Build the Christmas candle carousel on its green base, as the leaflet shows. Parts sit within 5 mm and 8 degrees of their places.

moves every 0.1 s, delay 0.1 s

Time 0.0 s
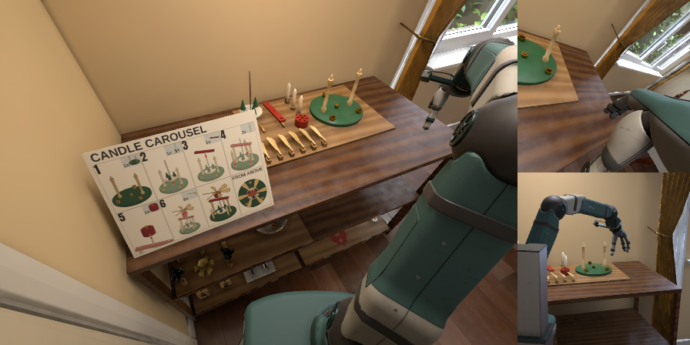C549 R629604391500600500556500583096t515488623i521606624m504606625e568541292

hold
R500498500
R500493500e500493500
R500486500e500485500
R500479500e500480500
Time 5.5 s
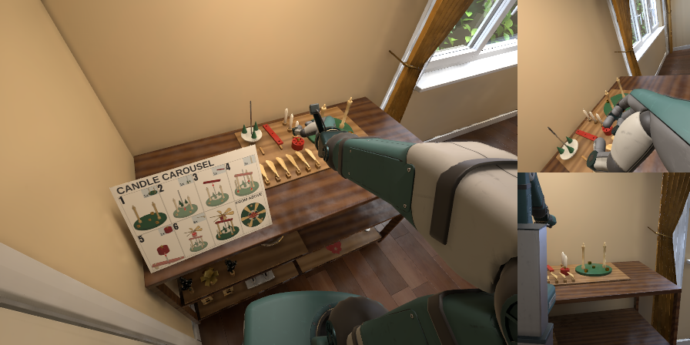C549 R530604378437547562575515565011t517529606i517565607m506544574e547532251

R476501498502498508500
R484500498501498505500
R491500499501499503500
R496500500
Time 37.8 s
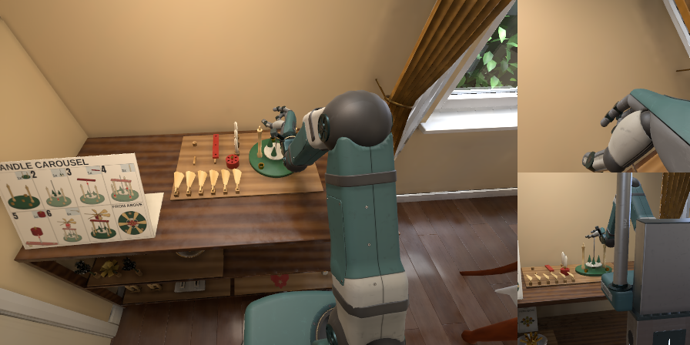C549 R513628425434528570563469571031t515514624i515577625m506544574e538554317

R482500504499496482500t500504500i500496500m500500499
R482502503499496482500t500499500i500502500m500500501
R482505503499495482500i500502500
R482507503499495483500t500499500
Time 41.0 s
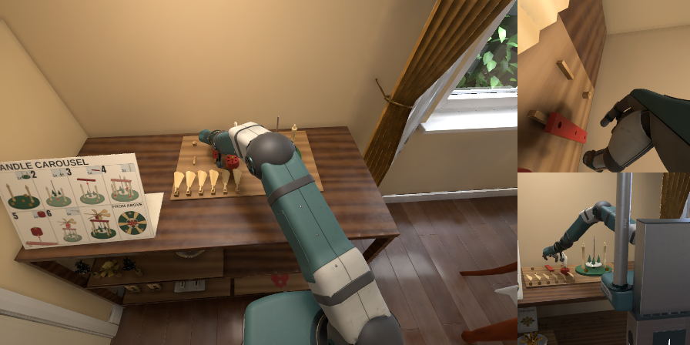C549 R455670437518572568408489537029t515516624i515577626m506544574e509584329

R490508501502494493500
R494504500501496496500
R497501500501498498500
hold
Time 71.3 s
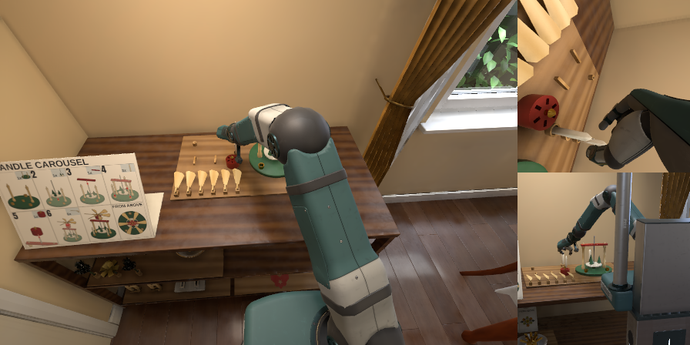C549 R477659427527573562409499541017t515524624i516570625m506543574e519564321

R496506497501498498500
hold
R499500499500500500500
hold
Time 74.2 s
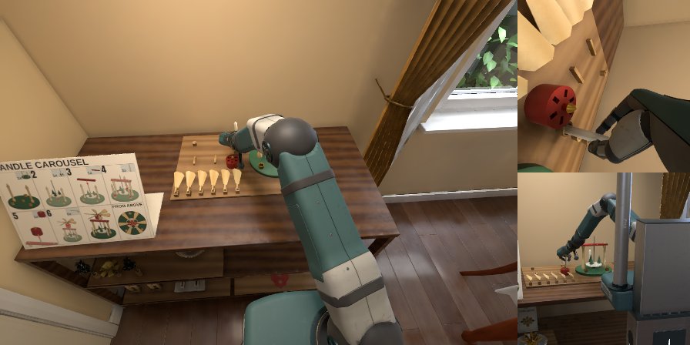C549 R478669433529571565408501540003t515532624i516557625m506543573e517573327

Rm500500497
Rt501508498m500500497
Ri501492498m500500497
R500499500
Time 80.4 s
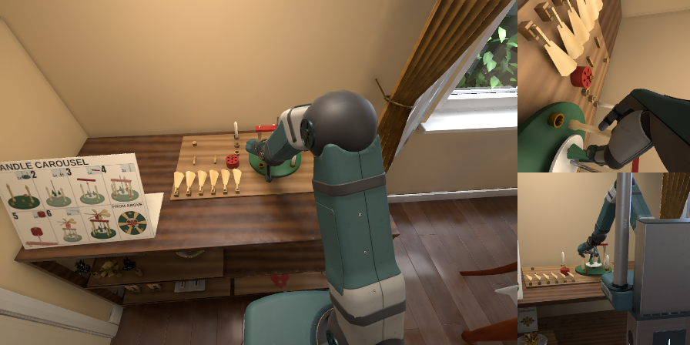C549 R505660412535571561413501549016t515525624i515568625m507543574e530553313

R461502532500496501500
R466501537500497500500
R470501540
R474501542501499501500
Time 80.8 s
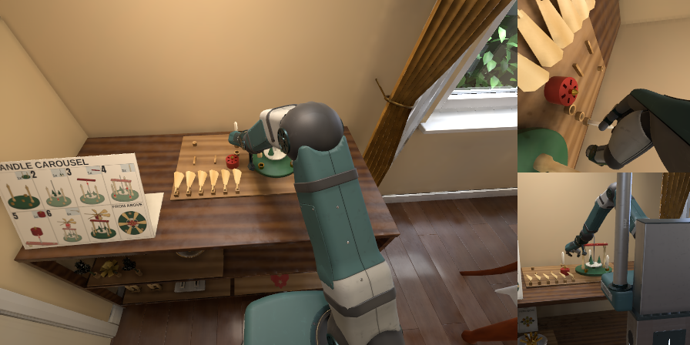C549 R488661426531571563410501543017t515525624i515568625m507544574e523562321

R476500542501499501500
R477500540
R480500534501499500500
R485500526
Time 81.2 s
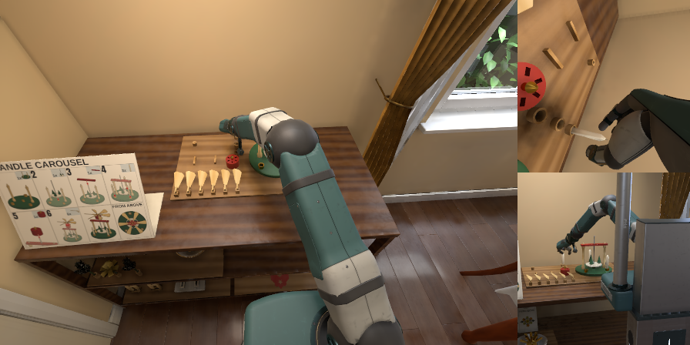C549 R478661444530571564409501542017t515525624i515568625m507544574e518578330

R490500518
R494500511
R497500505
hold
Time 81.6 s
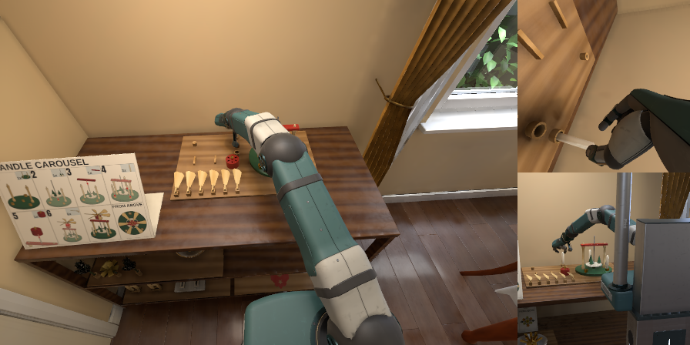C549 R473661453530571564409501541017t515525624i515568625m507544574e516589334

R500499500500500500500
hold
hold
R501502501
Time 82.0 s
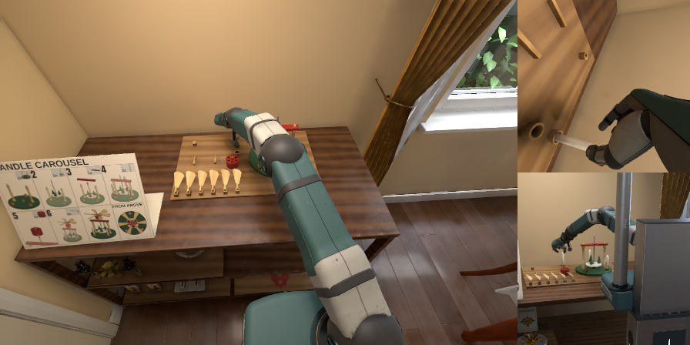C549 R472661453530571564409501541017t515525624i515568625m507544574e516589334

R502505504
R504509508500501500500
R506512511
R506513512500501500500
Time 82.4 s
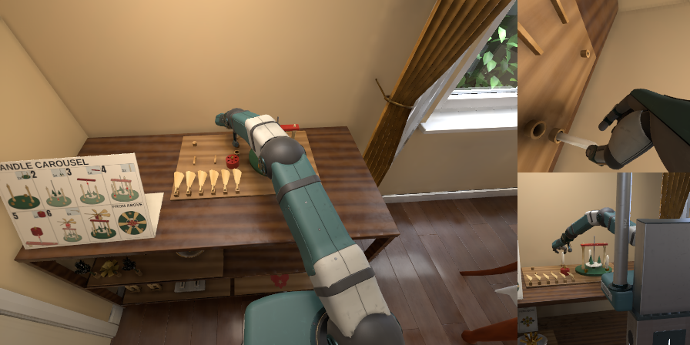C549 R473663455530571564409501542017t515525624i515568625m507544574e516592335

R506513511500501500500
R505509508
R503505505501501500500
R501503502
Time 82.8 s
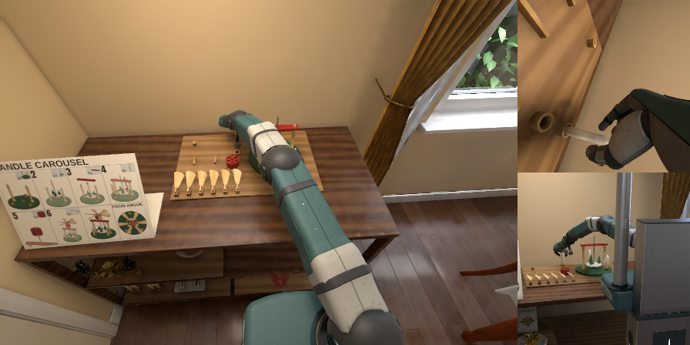C549 R476668459531571563410501543017t515525624i515568625m507544574e516601338

R501501501
R500500500500500500500
Rt500504500i500495500
R500500500
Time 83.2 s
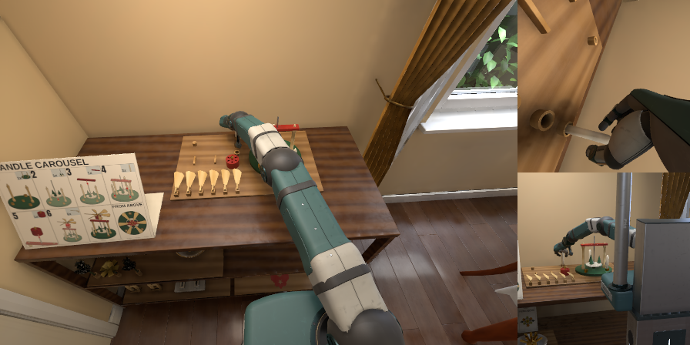C549 R476669460531571564410500544017t515525624i515568625m507544574e517602338

Ri500495500
Rt499503500i500494500
Rt499503500i500494500
Rt500503500i501494500
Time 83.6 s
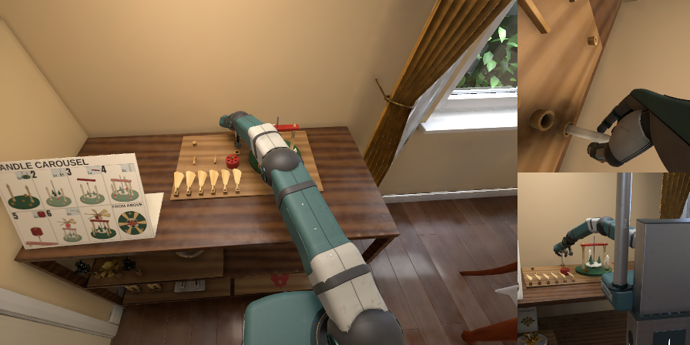C549 R476669460531571564410501544009t515529624i515561626m507544574e517603338

Rt500503500i501494500
Rt500504501i501494500
Rt500502499i500496498
Rt501506498i501493497m500500497
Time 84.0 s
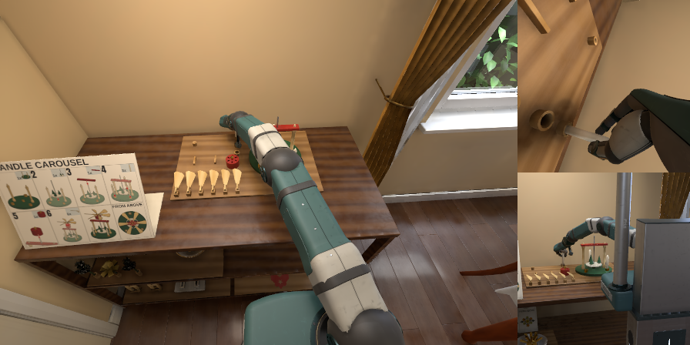C549 R476669460531571564410500544005t515531625i516557627m507544574e517603338

Ri501494497
Rt501509498i501493498m500500497
Rm500500497
Ri501492498m500500497
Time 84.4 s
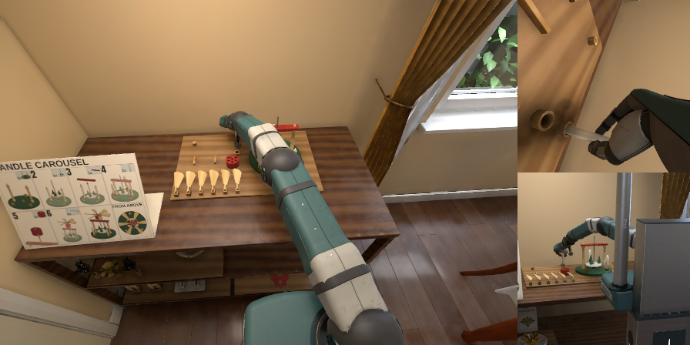C549 R476669460531571564410500544004t515532624i516556626m507544571e517603338

hold
R500499500t500507498m500500497
R500496500
R500491500m500500497
R501483498
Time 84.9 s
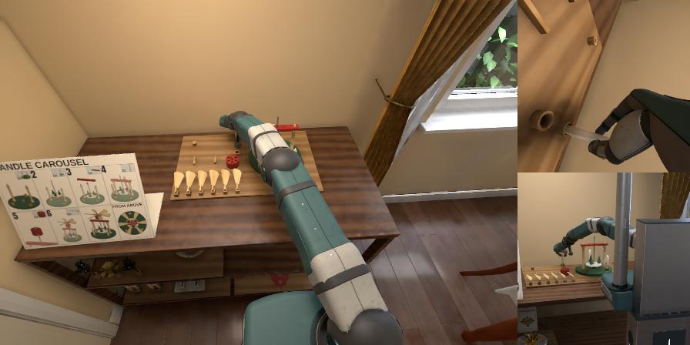C549 R476669460531571564410500544004t515532624i516556626m507544567e517602338

R503477494
R508476482
R514478469
R517480462
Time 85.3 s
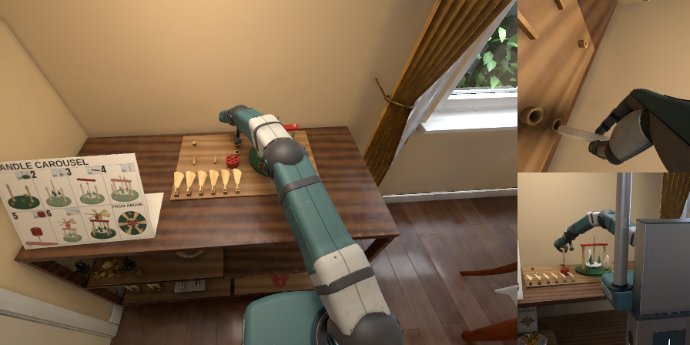C549 R478660456531570564410500544004t515532624i516556626m507544565e518590335

R519482459499501500500
R521486458
R524491457499501500500
R526498458499502500500
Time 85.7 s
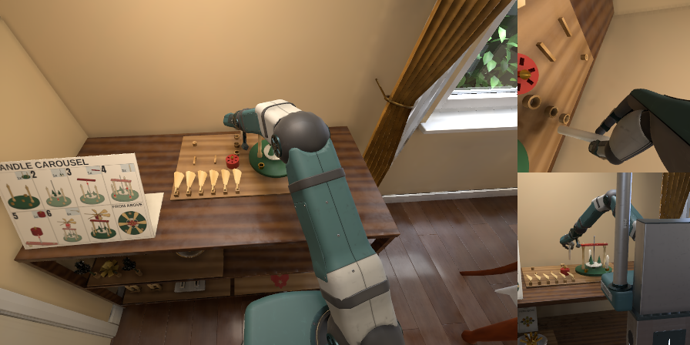C549 R485652439532570564410500544004t515532624i516556626m507544565e522567324

R526503459
R526507462499502500500
R525510465499502500500
R522510471499502500500
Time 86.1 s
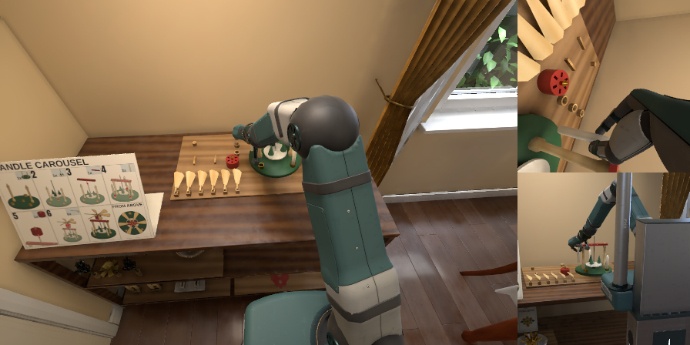C549 R496653421533570563411500546004t515532624i516556626m507544565e527555315

R518508478
R512506485500501499500
R508504491
Rt502507498
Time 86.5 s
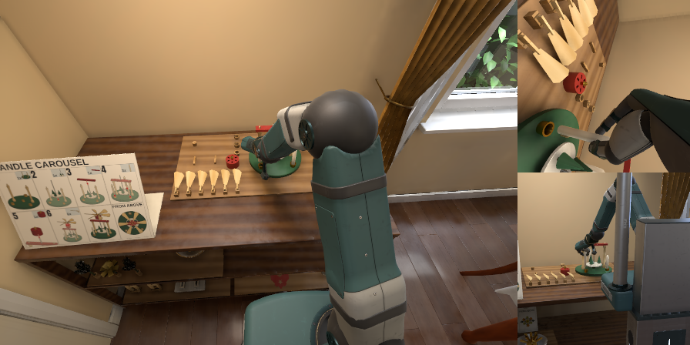C549 R503656411534570562412500548004t515532624i516556626m507544565e530551311

hold
hold
R500503500
R500506500
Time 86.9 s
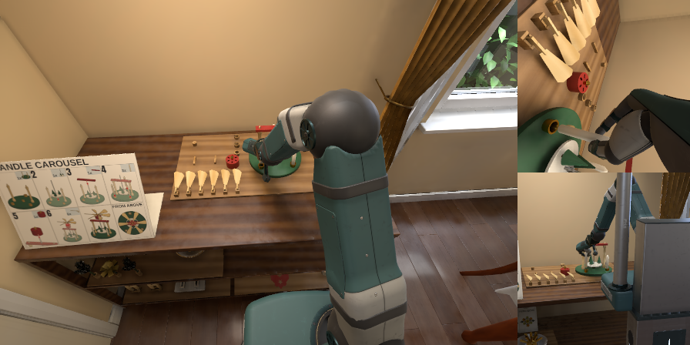C549 R504657410535570562413501548004t515532624i516556626m507544565e530550311

R500508500
R500509500
R500509500
R500509500
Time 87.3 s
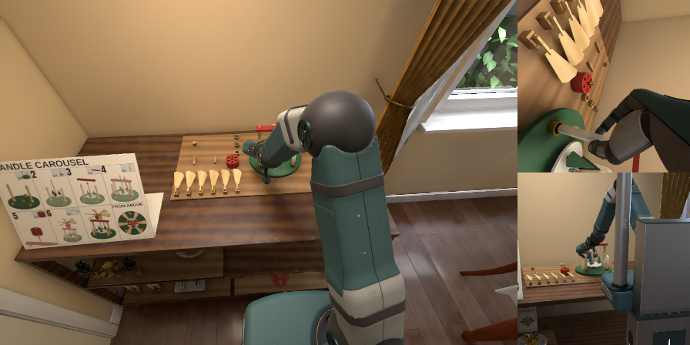C549 R504660410535570562413501548004t515532624i516556626m507544565e529552312

R500508500
R500507500
hold
hold
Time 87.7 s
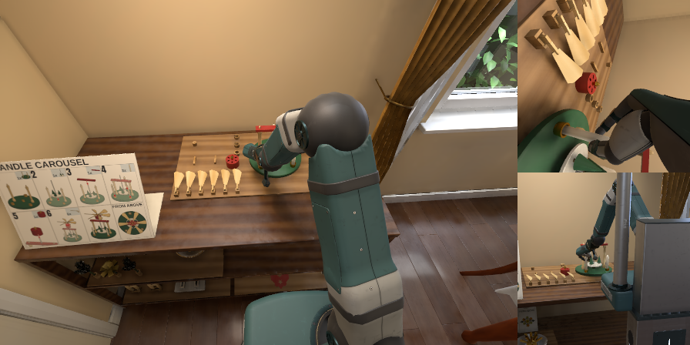C549 R504664410535570562413501548004t515532624i516556626m507544565e529554315

hold
Rt500504499i500496499
Rt499500500i500499500
Rt500498500i500502500
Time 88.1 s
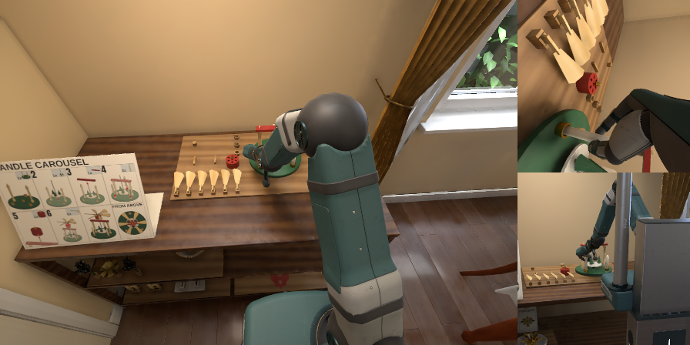C549 R504664410535570562413501548004t515531624i516557626m507544565e529554315

Rt500496500i499504500
Rt501491500i499514500m500500502
Rt500492500i499512499m500499505
Rt500498500i500507499m500500504
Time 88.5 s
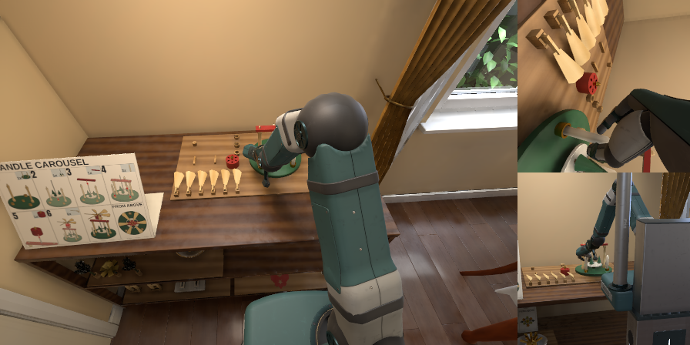C549 R504664410535570562413501548015t515525624i515565626m507544566e529554315

Rt500502500i500501499m500501504
R499499498t500503500i500499500m499501503
R498496495
R494490492500499500500t500488500i500512500m500500502
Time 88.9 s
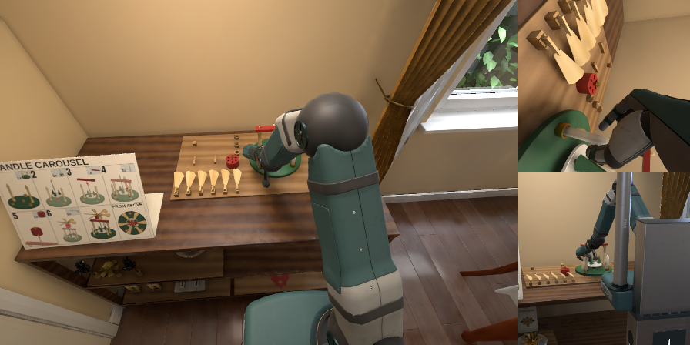C549 R504664409535571562412501548016t515525624i515569625m506544571e529554314

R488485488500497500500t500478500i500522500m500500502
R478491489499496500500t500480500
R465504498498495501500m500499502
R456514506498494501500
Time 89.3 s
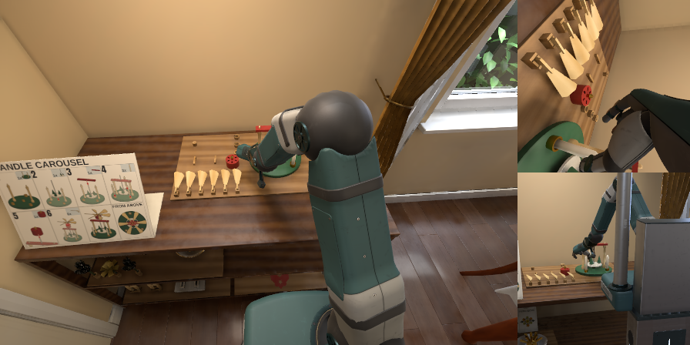C549 R496660406531571563410500544046t515506625i515589626m506544573e528551310

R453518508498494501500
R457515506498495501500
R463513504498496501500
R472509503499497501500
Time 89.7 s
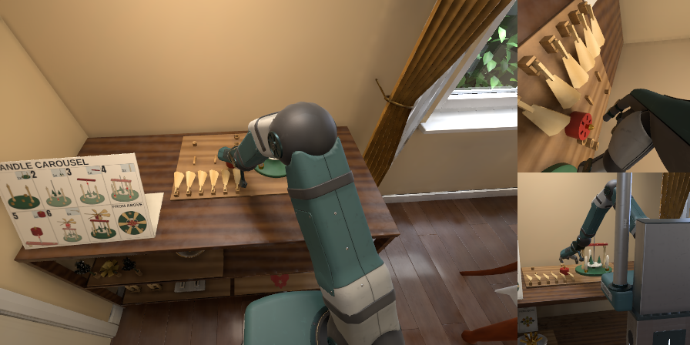C549 R478667409525574563407501537049t515503624i515590625m506543575e519558315

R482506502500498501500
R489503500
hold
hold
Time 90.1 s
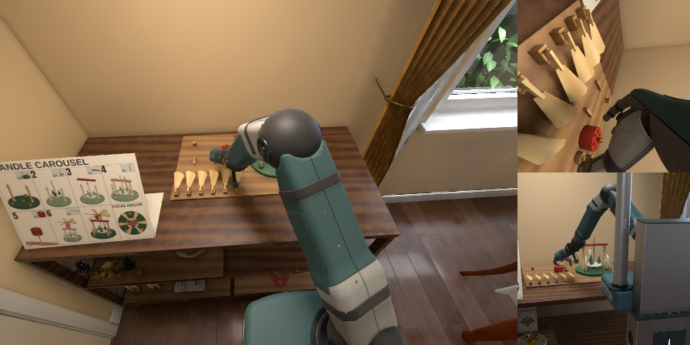C549 R471669409523574563406500534049t515503624i515590625m506543575e515562317

hold
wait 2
R500497500
R499493501
R497490506
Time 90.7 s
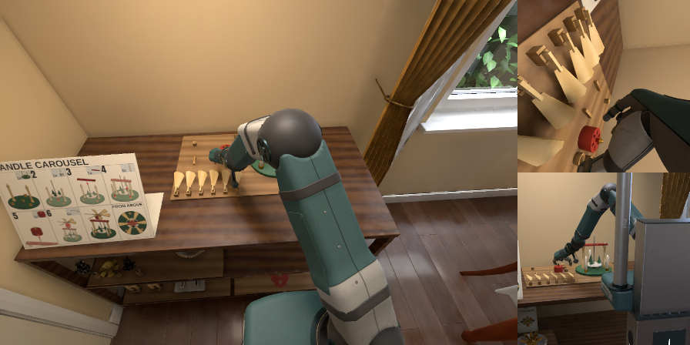C549 R471668409523574563406500534049t515503624i515590625m506543575e515562317

R494489513
R489497521
R486506526
R487509525
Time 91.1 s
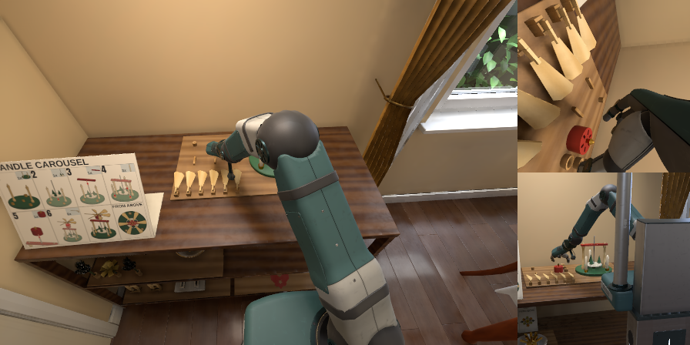C549 R467666416523574563406500534049t515503624i515590625m506543575e514563318

R489507520
R492505514
R495503508
R498501503
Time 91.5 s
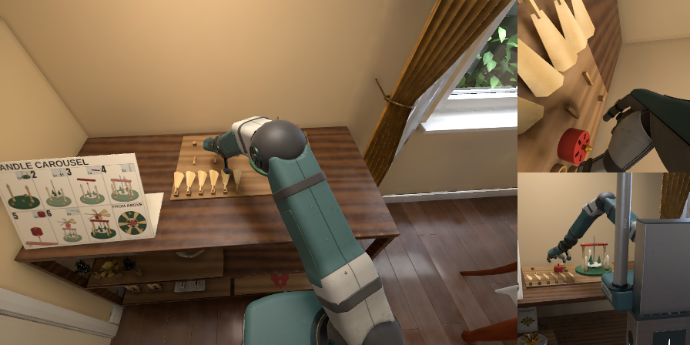C549 R463669424523574563406500534049t515503624i515590625m506543575e512572323

hold
R500500500
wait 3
R501502502499501500500
R502506505498502500500
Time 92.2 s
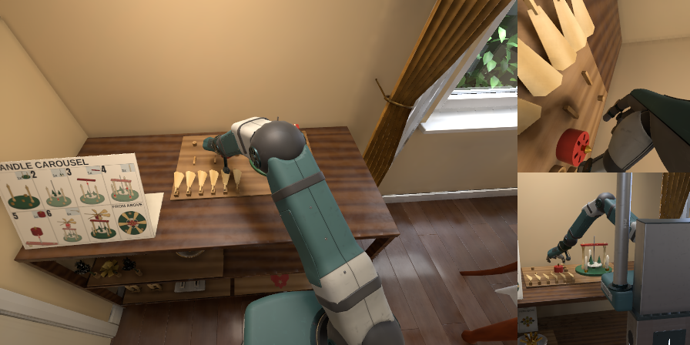C549 R463669425523574563406500534049t515503624i515590625m506543575e512573324

R503512509496503501500
R505515514495505502500
R506518516495506503500
R506518515496505502500
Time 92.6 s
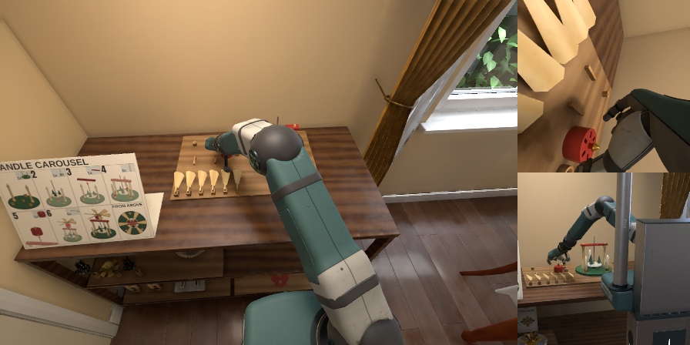C549 R464674429525578557408501539049t515503624i515590625m506543575e512578327

R505514511497503501500
R503509507499502501500
R502504503
hold
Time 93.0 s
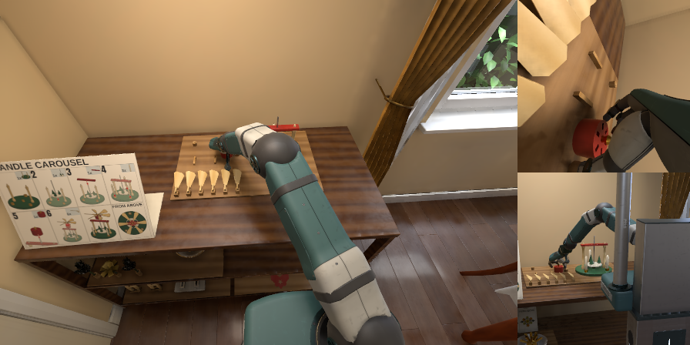C549 R466680433526581552410501544049t515503624i515590625m506543575e512585331

hold
Rt500505500i500495500
hold
Rt500505500i500495500
Rt500504500i500495500
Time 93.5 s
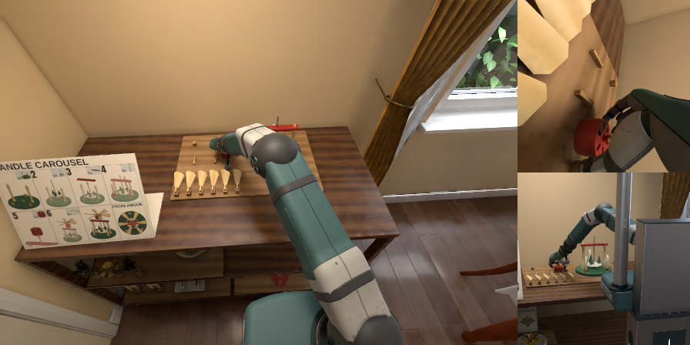C549 R467681434526581553410500544044t515506624i515587625m506543575e512585331

Rt500504500i500495500
Rt500504500i500495500
R500500500t500504500i500495500
Rt500503500i500495500
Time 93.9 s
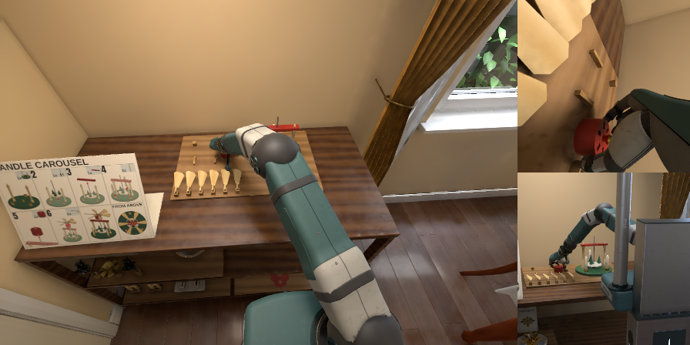C549 R467681433526581553410500544036t516511624i515581625m506543575e512585331

Rt499500500i500499500
Rt500505500i500495500m500500498
Rt501510499i501490499m500500497
Rt501513499i501487498m500500497
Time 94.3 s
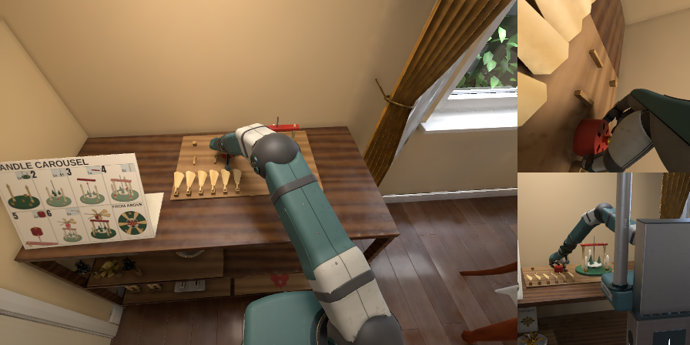C549 R466681434526581553410500544035t515512624i515579626m506543574e512585331

Rm500500497
Rt501515498i502486498m500500497
Rm500500497
Ri501486498m500500497
hold
Rm500500497
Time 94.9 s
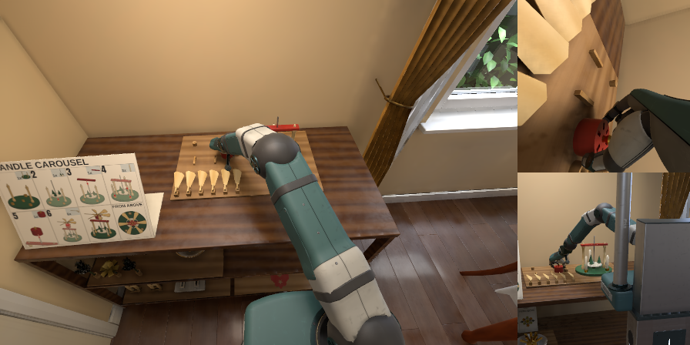C549 R467681434526581553410500544032t515513624i516578625m506543568e512585331

R500496500
R500491500m500500497
R501482499
R504474498
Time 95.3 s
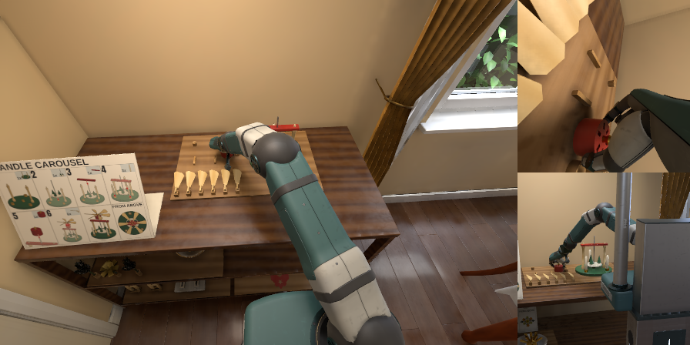C549 R466679433526581553410500544032t516513624i515578625m506543565e512584330

R511466494500501500500m500501499
R518462490500502500500
R523459488500502500500
R525458487500503500500
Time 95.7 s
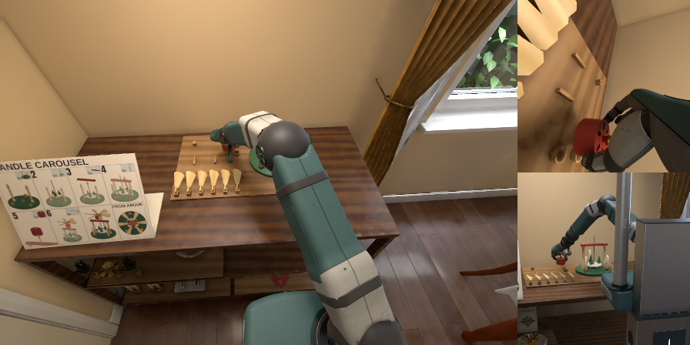C549 R471665431527581553411500545033t516513624i515578625m506544563e515573326

R525457487499503500500
R526457487499503500500
R526457487499503500500
R527458488499503499500
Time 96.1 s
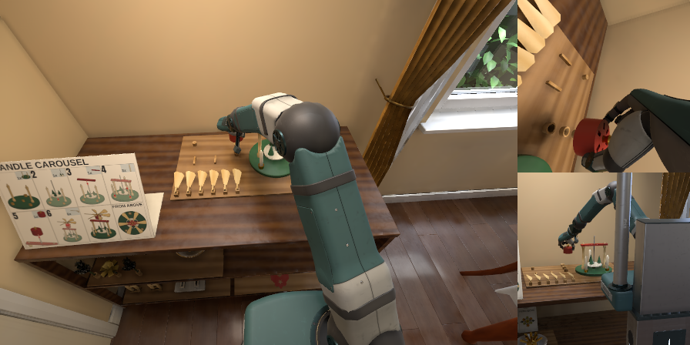C549 R481647425529581551413500549033t516513624i515578625m506544563e522558316

R529459490500504499500
R532461493500505500500
R537466499499506500500
R541472504499507500500
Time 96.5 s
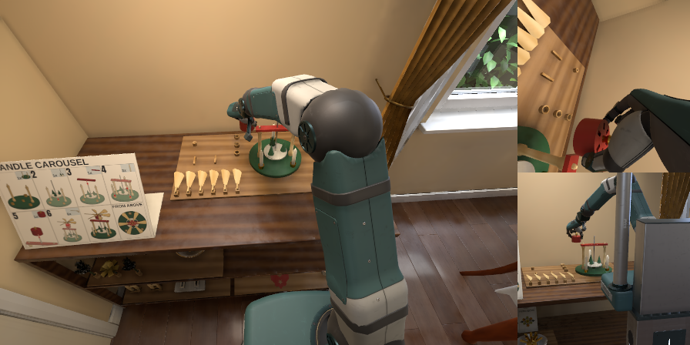C549 R493629420532581550416500554033t516513624i515578625m506544563e530547306

R543480510500507500500
R541487514500507499500
R535493514500506499500
R528497513500505500500t500514499m500501499
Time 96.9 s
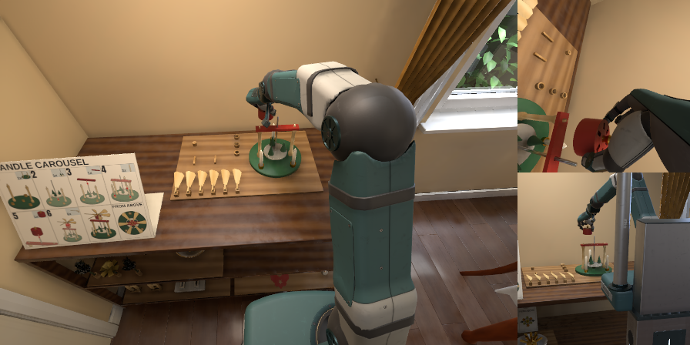C549 R510620424537581546421500562033t516513624i515578625m506544563e535544304

R520499509500504500500
R513499506
hold
hold
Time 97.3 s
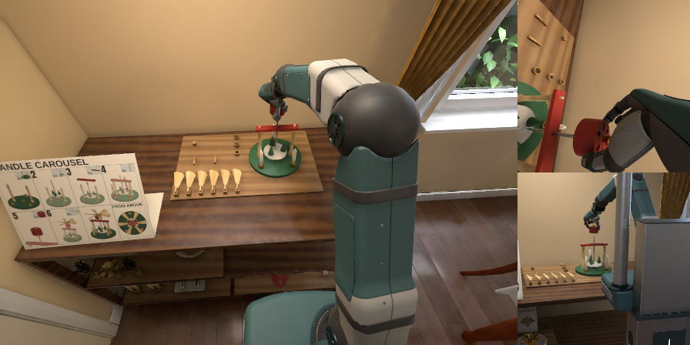C549 R519619428539581544425501566034t516513625i515578625m506545562e538546306

R501500500
hold
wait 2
R500503500
R501507500
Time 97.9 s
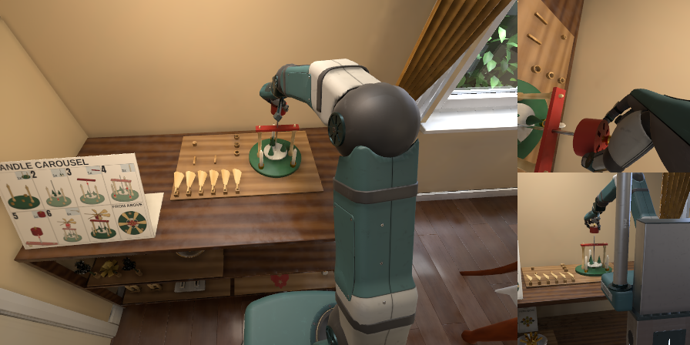C549 R520619428539581544425501566034t516513625i515578625m506545562e538546306

R501510500
R500512500
R500511500
R500509500
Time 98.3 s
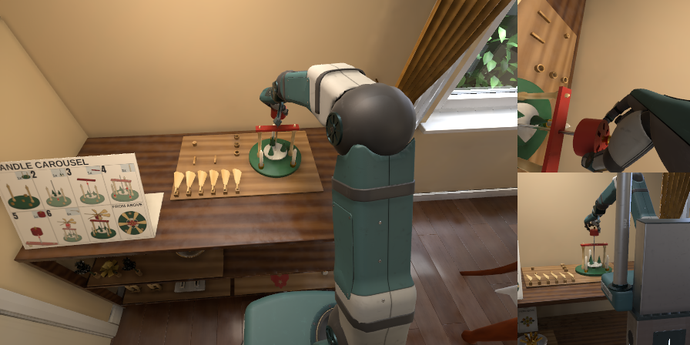C549 R520624428539581544425501566034t516513625i515578625m506545562e538546307

R500509499
R500510500
R500509500
R500508500
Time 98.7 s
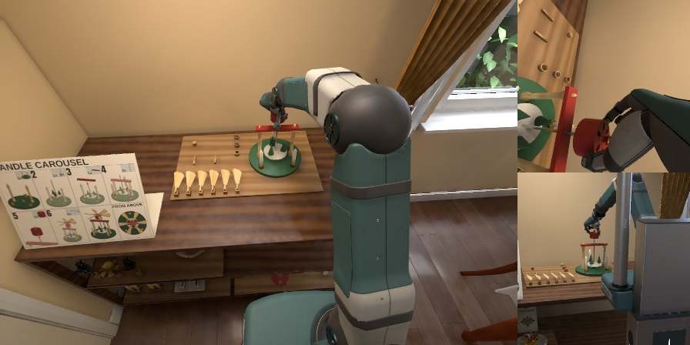C549 R520628428539581544425501566034t516513625i515578625m506545562e537547309

Rt499514498i502486498
hold
hold
hold
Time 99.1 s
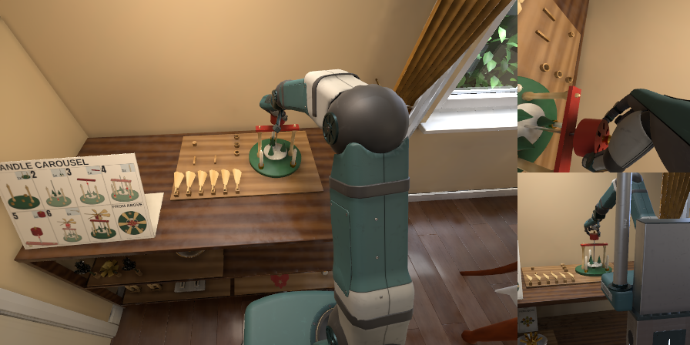C549 R520630428539581544425501566034t514513624i516578625m506545562e537548309

R501500500499501501500
R501500500498503503500
R501499501496505505500
R501498501494507506500
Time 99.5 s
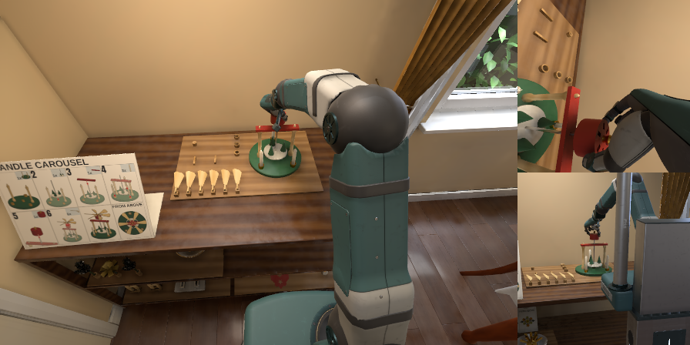C549 R520630428538583541427500569033t514513624i516578625m506545562e537548310

R501498502493509507500
R501499502492510508500t502514498
R501499502493510508500
R500499502494509507500
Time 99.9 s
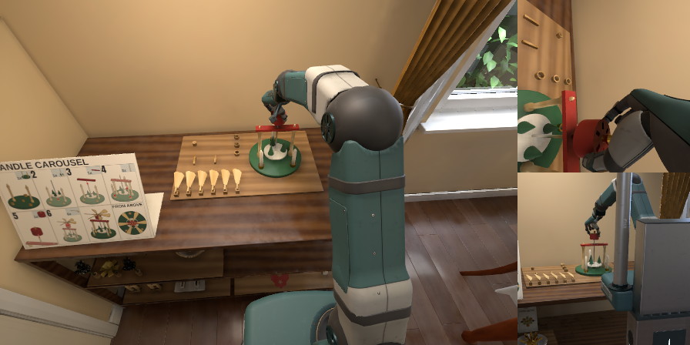C549 R520630428533591526437500578033t515513624i516578625m506545562e537550312

R500500501496507505500
R500500500498504503500
hold
hold
